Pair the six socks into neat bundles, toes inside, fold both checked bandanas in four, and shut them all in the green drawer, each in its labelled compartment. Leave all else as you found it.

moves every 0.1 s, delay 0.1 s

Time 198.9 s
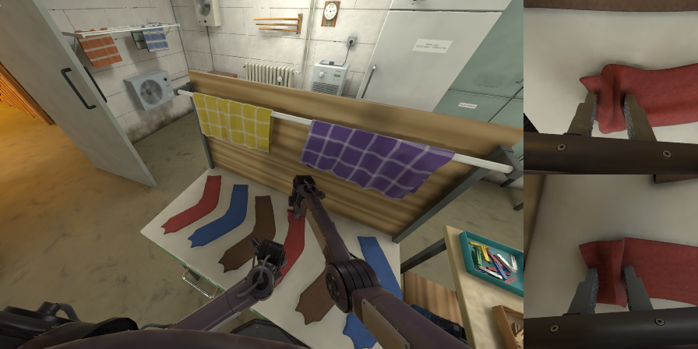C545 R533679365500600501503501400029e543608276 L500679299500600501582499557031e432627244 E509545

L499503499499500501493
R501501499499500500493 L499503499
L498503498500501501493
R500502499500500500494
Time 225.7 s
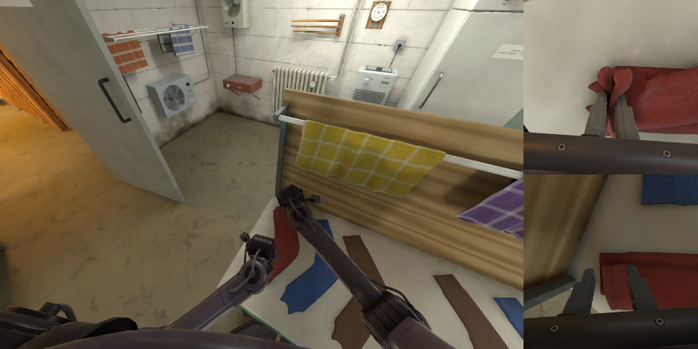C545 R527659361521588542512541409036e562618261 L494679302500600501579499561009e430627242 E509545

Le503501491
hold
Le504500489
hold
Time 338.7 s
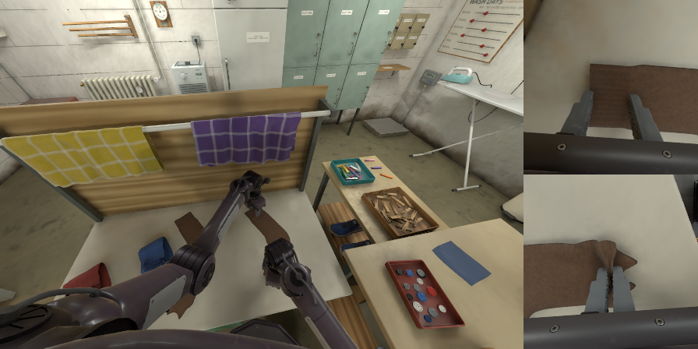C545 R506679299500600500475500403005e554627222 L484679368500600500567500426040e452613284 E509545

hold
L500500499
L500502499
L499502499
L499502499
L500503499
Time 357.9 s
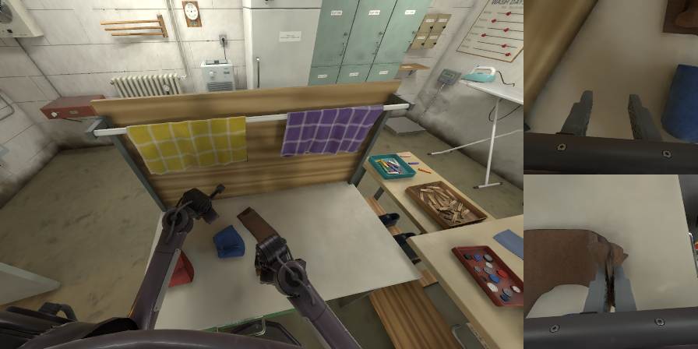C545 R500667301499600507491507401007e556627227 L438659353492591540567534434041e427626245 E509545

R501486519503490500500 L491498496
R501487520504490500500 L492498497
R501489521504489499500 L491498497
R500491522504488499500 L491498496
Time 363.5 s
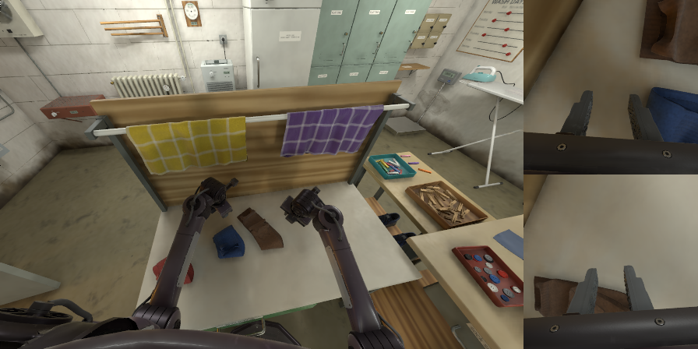C545 R525659349492593536578528444029e552625247 L452661357494597525568522430041e435626256 E509545

R532495501501495498500 L523505503495500499500
R531496500501495498500 L524506503494500499500
R531495500501495498500 L525507504494500499500
R532495500500496498500 L525507504494500498500
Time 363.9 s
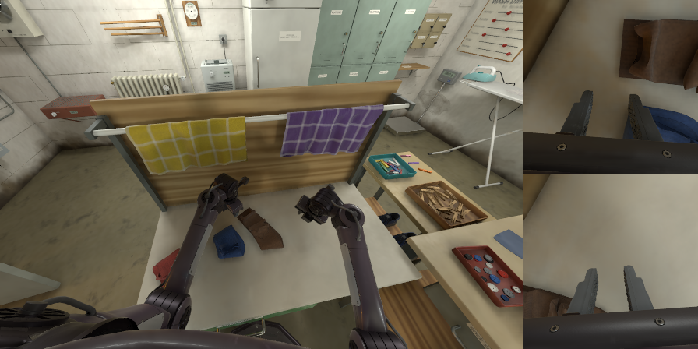C545 R538657350492593537583527450029e552625247 L462664359496599516568515428041e440624263 E509545

R531495501500496498500 L524506503494500498500
R528496500500496498500 L521506502495500499500
R524496500500496499500 L518505502496500499500
R517497499501497499500 L513503501497500499500
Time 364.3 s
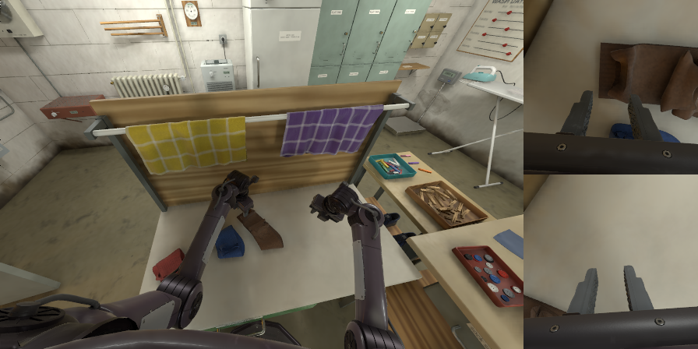C545 R551656351492593536586524456029e550624249 L472667360498600508569507428041e445622270 E509545

R510497499 L508501501
R505498499500500499500 L503500500499500500500
hold
R499500499
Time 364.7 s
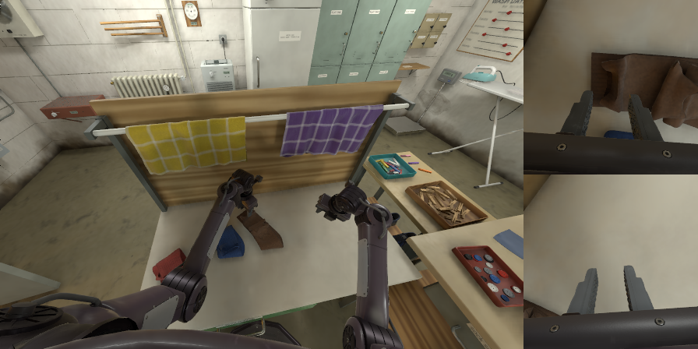C545 R555655351492593537587524458029e549624250 L475668361498600505569505427041e447620273 E509545

hold
hold
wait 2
L499500499
hold
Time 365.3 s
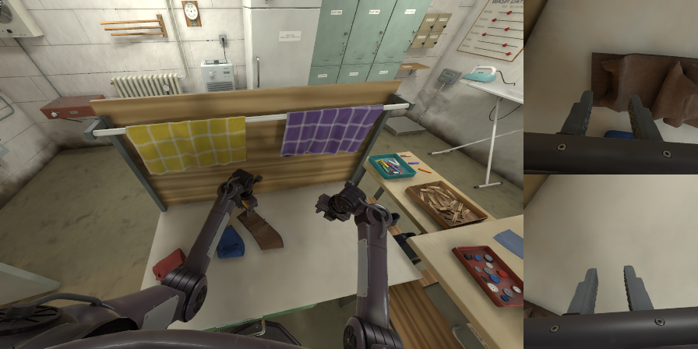C545 R555655351492593537587524458029e550624250 L475668361498600505569505427041e448620273 E509545

hold
L499499499
hold
L500500499500500500507
L500501499
L500503500499500499500
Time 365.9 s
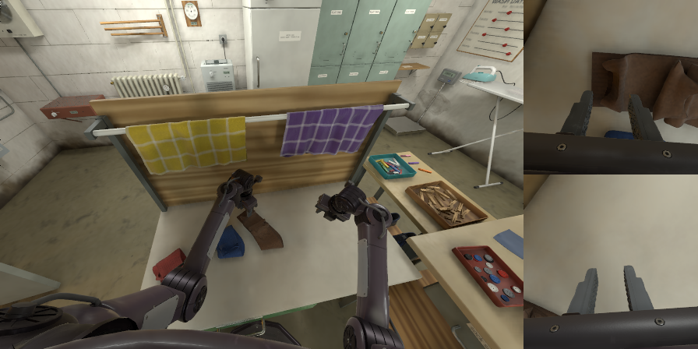C545 R555655351492593537587524458029e550624250 L475668361498600505569505427041e447620273 E509545

L501505500498499499500
L501508500498499499500
L501510500497499499500
L501510500497499499500
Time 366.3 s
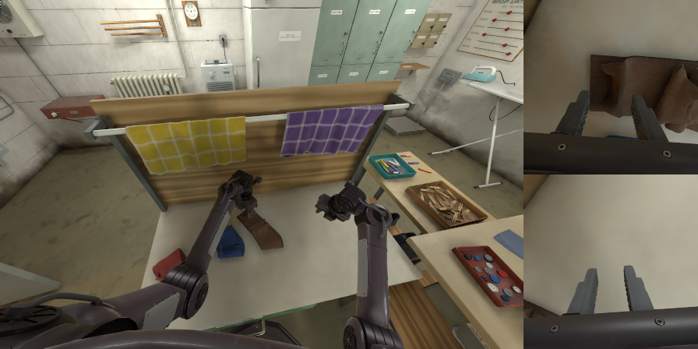C545 R555655351492593537587524458029e550624250 L475672362500600502570502428048e448619274 E509545

L501510500498500498500
L500510499499500498500
L500508499499500499500
L499507499
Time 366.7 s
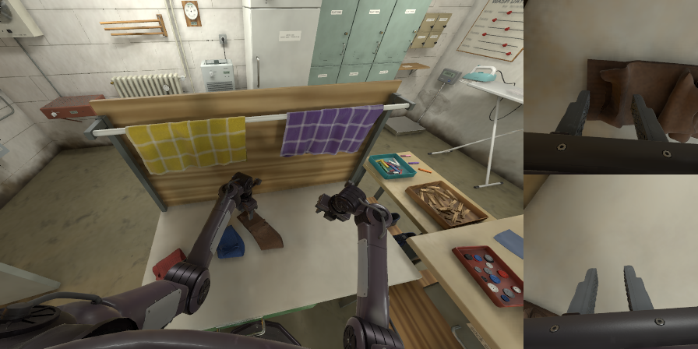C545 R555655351492593537587524458029e550624250 L476676362502600499570498428048e449619276 E509545

L499504499500500499500
L499502499
L500500499
hold
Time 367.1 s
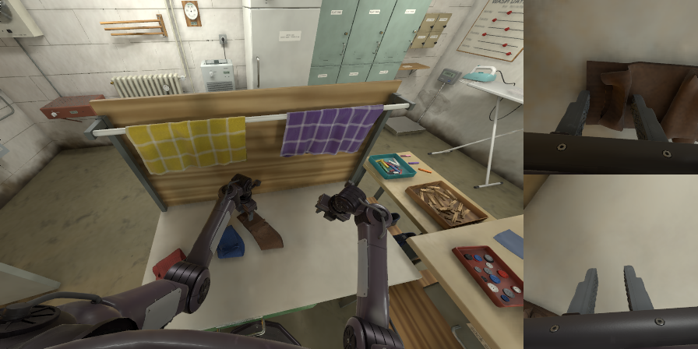C545 R555655351492593537587524458029e550624250 L475678362503600498570497428048e449618276 E509545

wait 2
L500500499
L500502499
L500503499
L500503499
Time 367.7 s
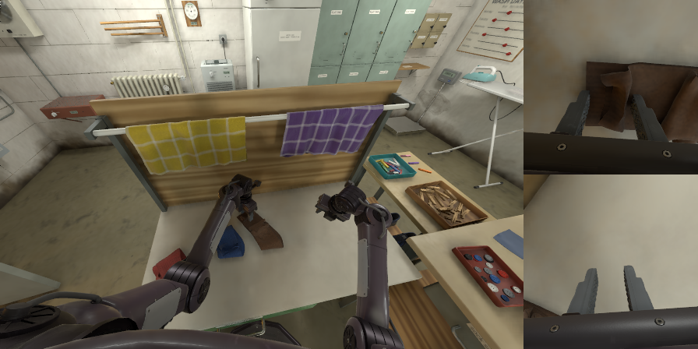C545 R555655351492593537587524458029e550624250 L476679362503600498570497428048e449618276 E509545

L500504499
hold
L500504498
hold
hold
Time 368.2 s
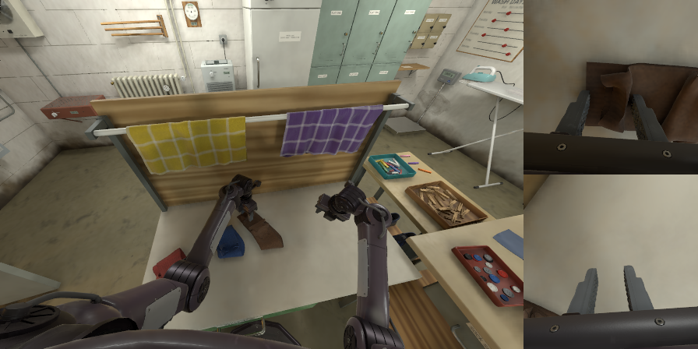C545 R555655351492593537587524458029e550624250 L476679362503600498570497428047e449618277 E509545

L500504498499500500493
hold
L501504497
L502503496
L502503495500500500493
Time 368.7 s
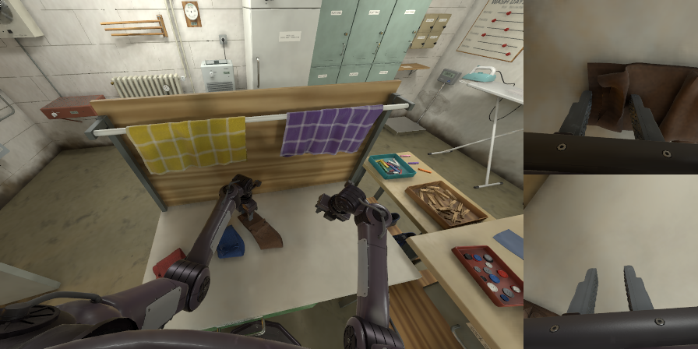C545 R555655351492593537587524458029e550624250 L476679362502600498570497428041e449618277 E509545

L502503495
L502503495500500500493
L502503495
L502503496500500500493
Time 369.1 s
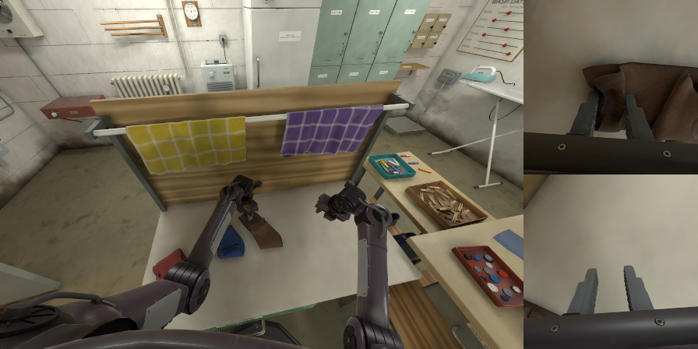C545 R555655351492593537587524458029e550624250 L477679361502600498570497428028e449619276 E509545

L502504495
L502504495499500500493
L502504495
L501504496500500500495
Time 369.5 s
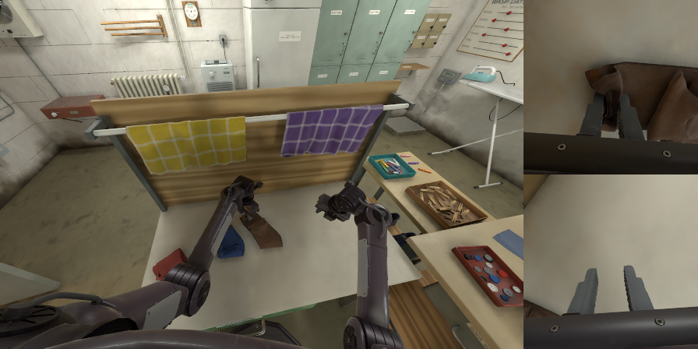C545 R555655351492593537587524458029e550624250 L478679360502600498570497428014e449619275 E509545

L501504496
L500504496500500500497
hold
L500505497499500500497
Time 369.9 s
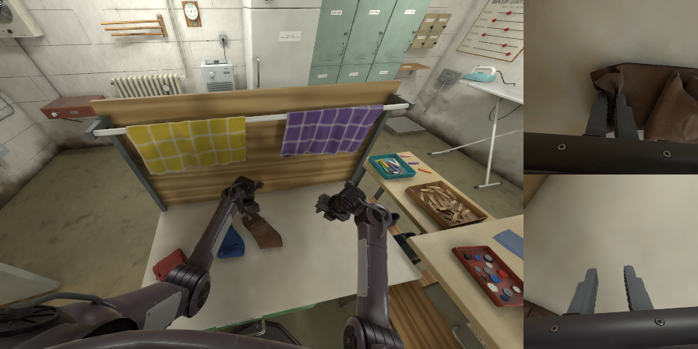C545 R555655351492593537587524458029e550624250 L478679360503600499570497428008e449619275 E509545

hold
hold
hold
L500500499500500500500
hold
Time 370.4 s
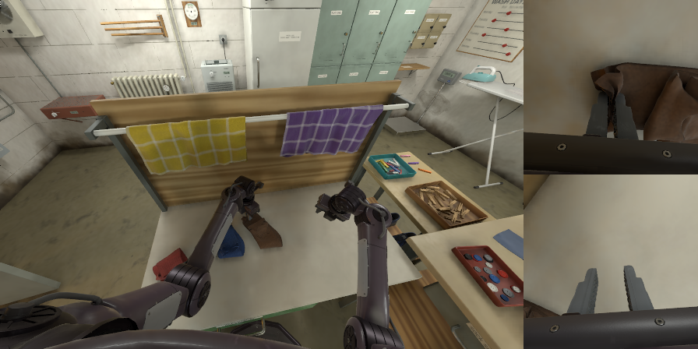C545 R555655351492593537587524458029e550624250 L478679360503600498570497429006e450619275 E509545

Le498496509
hold
Le496494512
Le495492514
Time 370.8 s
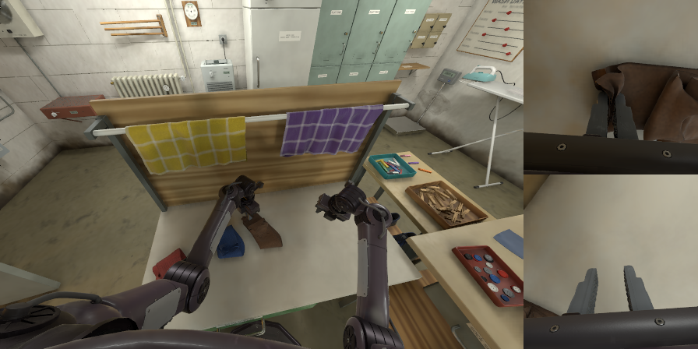C545 R555655351492593537587524458029e550624250 L478679360502600498570497429006e449618276 E509545

Le495492515
L499500499e495492515
Le495491515
Le493489516
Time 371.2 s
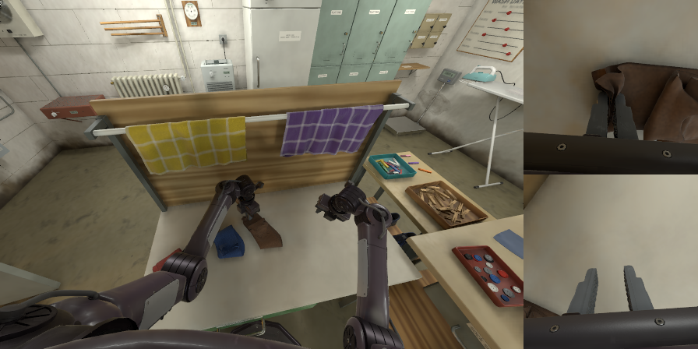C545 R555655351492593537587524458029e550624250 L478679360502600498570497429006e447616281 E509545

Le492488517
Le491488518
Le491487518
Le491486518
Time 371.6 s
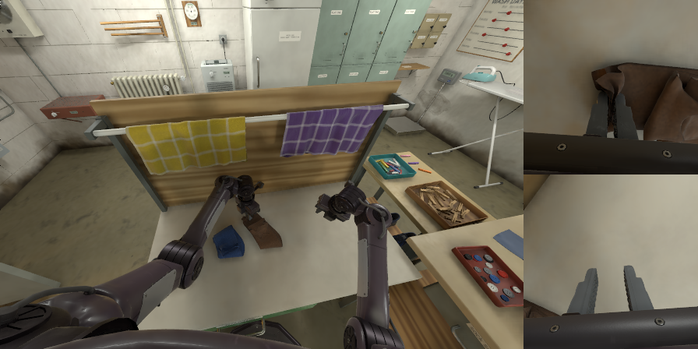C545 R555655351492593537587524458029e550624250 L478679360502600498570497429006e443612288 E509545

Le490485517
Le491485516
Le491485515
Le492485515
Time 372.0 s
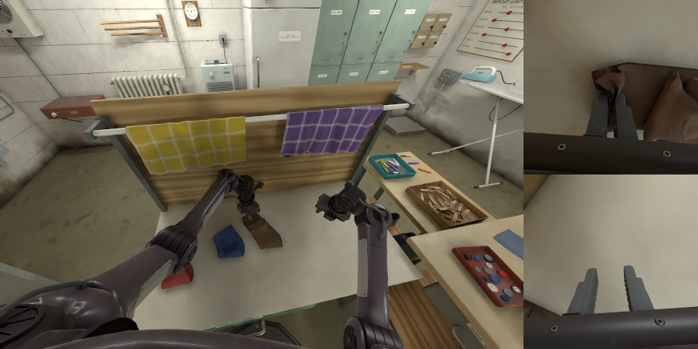C545 R555655351492593537587524458029e550624250 L478679360502600498570497429006e439606294 E509545

Le493485514
Le494485513
Le495485512
Le496484512
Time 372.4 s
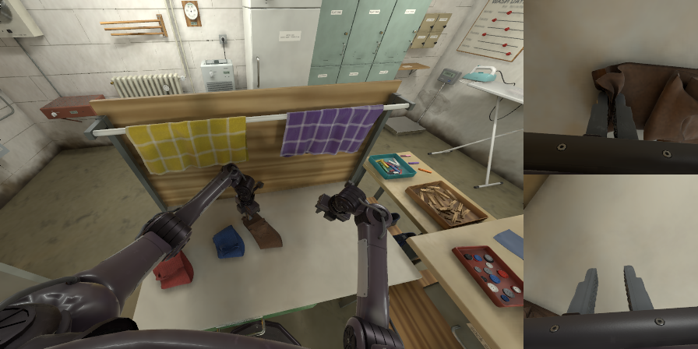C545 R555655351492593537587524458029e550624250 L478679360502600498570497429006e435600299 E509545

Le497484512
Le498484511
Le500484511
L500500498e500487508
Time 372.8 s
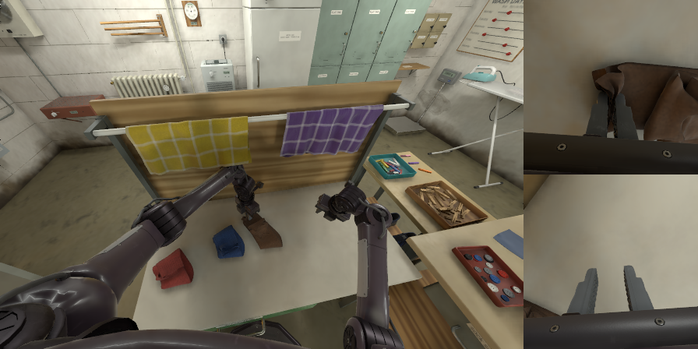C545 R555655351492593537587524458029e550624250 L478679360502600498570497429006e432594304 E509545

L500501497e500493504
L501498496501501501500
L501493496502501502500
L503488496503501502500
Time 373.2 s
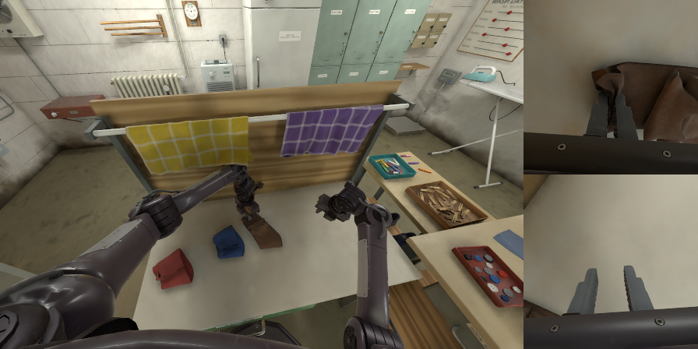C545 R555655351492593537587524458029e550624250 L478679359502600498570498429006e430591306 E509545

L503484496503500503500
L503483496503501504500
L505483495504501504500e500491505
L506484493504501503500e499488507
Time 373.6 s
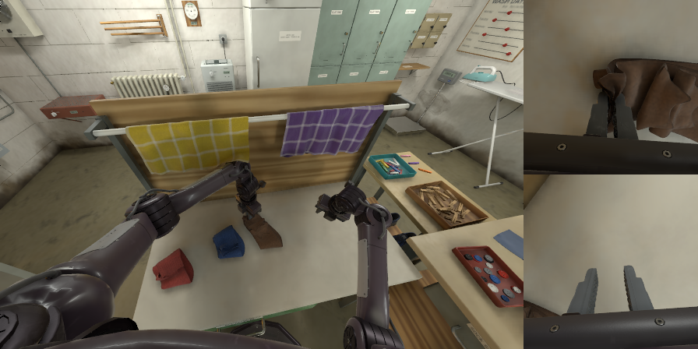C545 R555655351492593537587524458029e550624250 L479674358498600502570503428006e429590306 E509545

L506486492504501503500e500488507
L506488491504501504500e503489506
L507489489504502504500e505489506
L509490489504502504500e507489506
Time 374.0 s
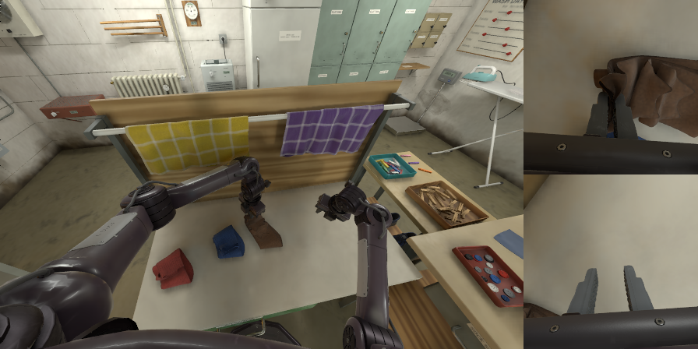C545 R555655351492593537587524458029e550624250 L481667355493599508568511428006e428585308 E509545

L509491489504502504500e508487507
L509493488504502504500e509487506
L509495488504502504500e511489505
L509497487504502504500e513490505
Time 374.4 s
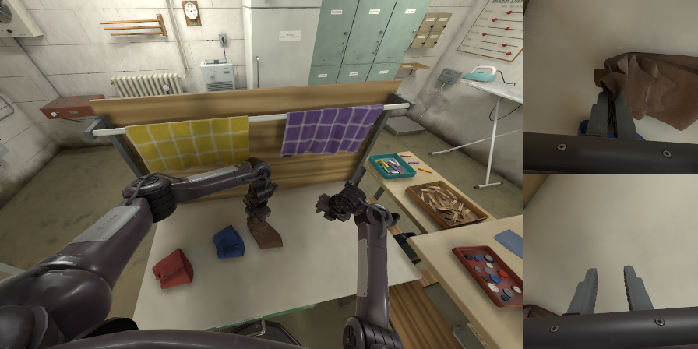C545 R555655351492593537587524458029e550624250 L486663350486598515565521427006e430580311 E509545

L509498487504501504500e513492504
L510500487504501503500e515494503
L511501487504502503500e517492503
L510501487505502504500e519491503
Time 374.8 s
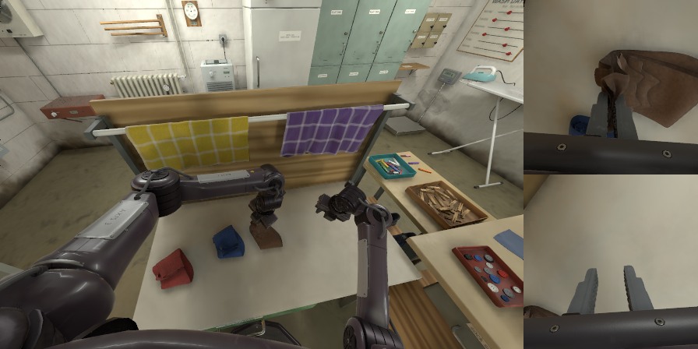C545 R555655351492593537587524458029e550624250 L490663345481596522562528427006e435576313 E509545

L509502487505502504500e520493502
L509505488504502503500e520494501
L509506488504502503500e523494500
L508507489505502504500e523494499
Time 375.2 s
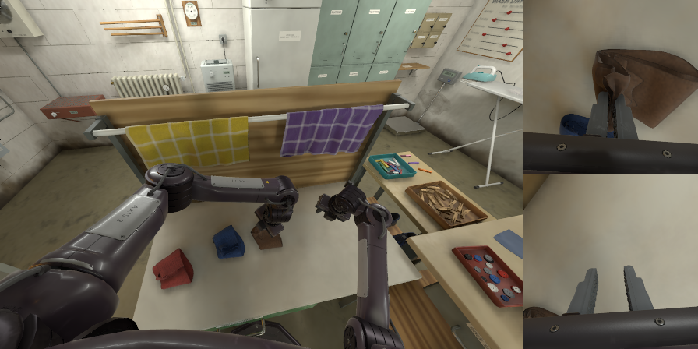C545 R555655351492593537587524458029e550624250 L494665340477593529558537427006e443573314 E509545

L508508489505502503500e524495498
L507509489504502503500e524496497
L507509490503502503500e523496496
L506510491503502502500e522498495
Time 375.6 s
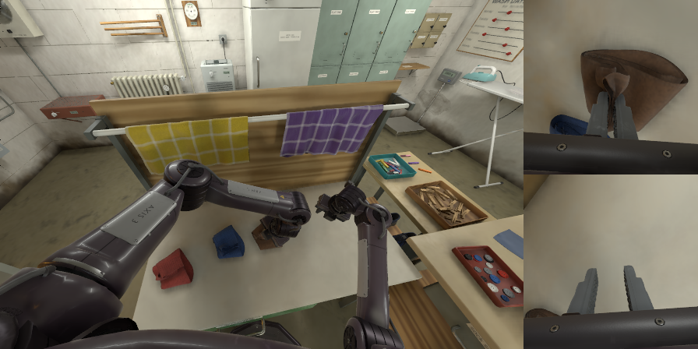C545 R555655351492593537587524458029e550624250 L498669336473590536554545428006e453570313 E509545

L505509492503502502500e518500495
L503507494e513502496
L502505496501501501500
L501503497
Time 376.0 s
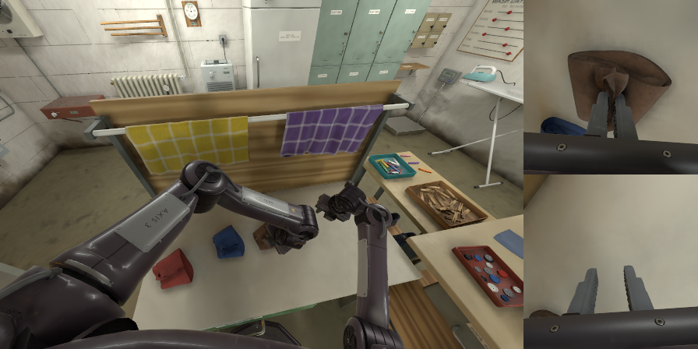C545 R555655351492593537587524458029e549624250 L500673333472587540550549429006e461570311 E509545

hold
hold
hold
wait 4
L498498499501500500534
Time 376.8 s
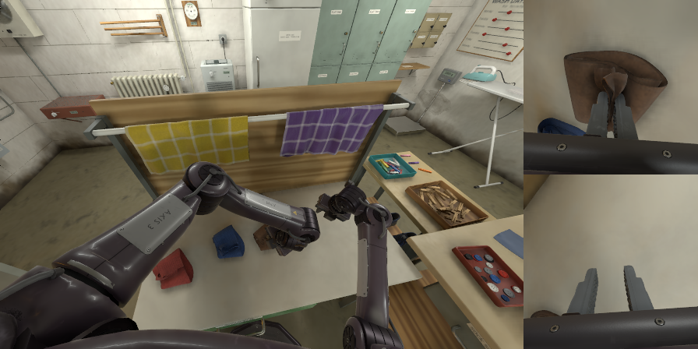C545 R555655351492593537587524458029e549624250 L501673332471587540550549429006e462570311 E509545

L498497498
L498496498
L498495497
L497496498
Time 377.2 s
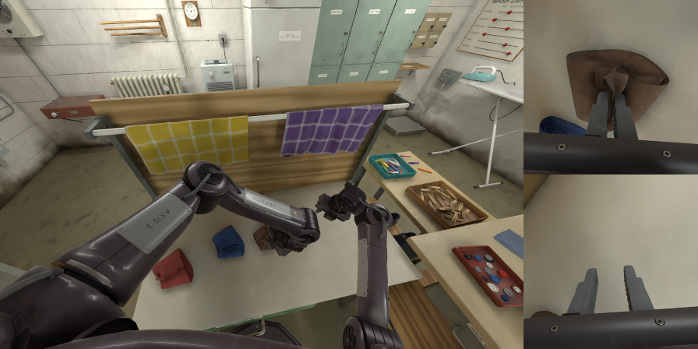C545 R555655351492593537587524458029e549624250 L501672332471587541550550429014e462570311 E509545

L497497498e501494501
hold
hold
L500499499
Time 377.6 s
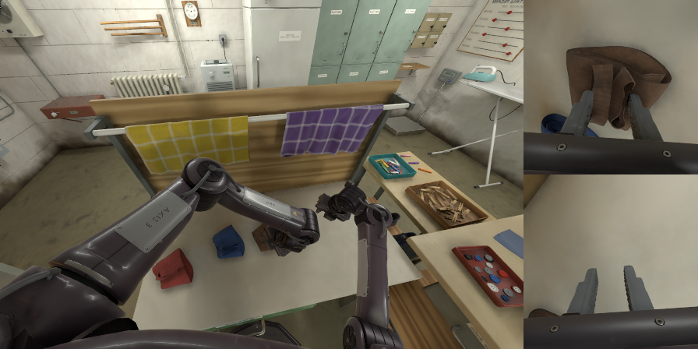C545 R555655351492593537587524458029e549624250 L500671331471587541550550429040e462568311 E509545

hold
hold
hold
L499497499
L499494498
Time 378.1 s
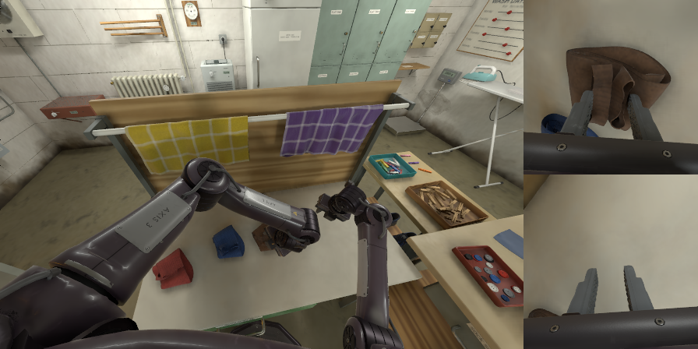C545 R555655351492593537587524458029e549624250 L500671331471587541550550429040e462568311 E509545

L499490497e503489501
L499487497499500500500e503483502
L498484497e504478502
L495483497e502478502
